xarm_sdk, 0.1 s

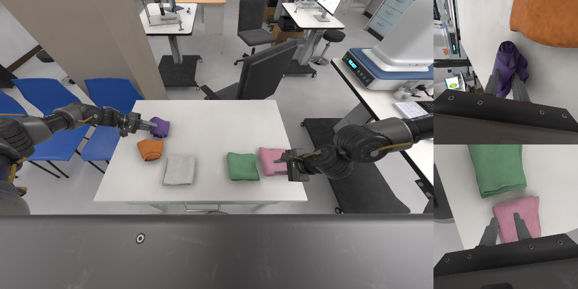R 358 -251 883, 31 31 -90, 94 0 33, 34. L 602 331 841, 22 -77 -60, -7 60 -80, 27. Base. Camera 119 0 1435, 53 0 -85, 0 -100 0
right.set_servo_cartesian([357.5, -251.4, 882.9, 159.9, -16.8, 96.0])
right.set_gripper_position(261)
left.set_servo_cartesian([602.4, 331.4, 840.7, -127.1, 4.5, -167.7])
left.set_gripper_position(206)
base.move(0.0, 0.0, 0.0)

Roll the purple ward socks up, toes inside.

right.set_servo_cartesian([357.7, -251.4, 883.0, 159.9, -16.8, 96.0])
left.set_servo_cartesian([601.4, 337.1, 844.9, -127.0, 4.4, -167.6])
